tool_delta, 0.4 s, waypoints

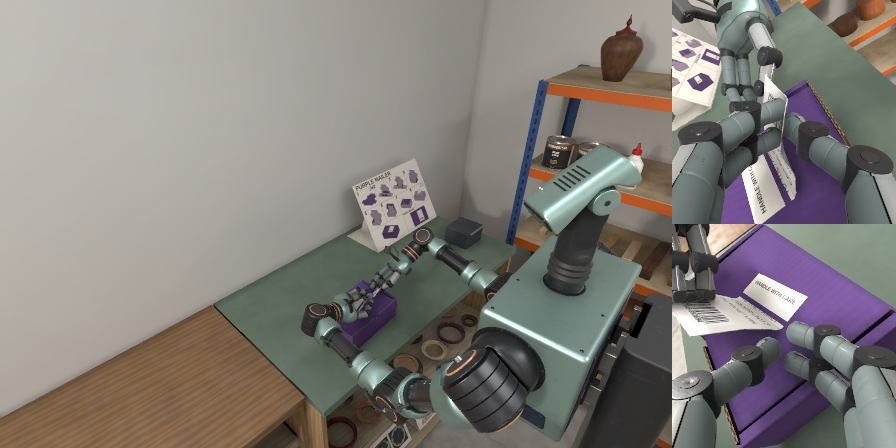R 105 909 1086, -73 55 -42, -27 33 90, 2, tips 0 -11 145, 12 10 147, -12 7 146. L 69 881 996, 68 30 67, 45 54 -71, 0, tips 0 7 145, 12 -6 147, -12 -8 146. Base. Camera 1008, -2 51 86, 100 4 0

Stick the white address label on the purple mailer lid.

R494501503500500501506t500500500i500500500m500513503 L512482491500500500500t500492496i500507497m500505497 B500500500
